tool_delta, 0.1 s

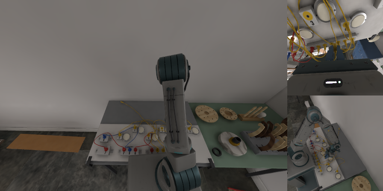R 206 655 312, 1 82 -57, 99 -9 -12, 11. Base. Camera 784, 0 69 72, 100 0 0

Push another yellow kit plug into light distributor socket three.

R486485531501491490489 B500500500
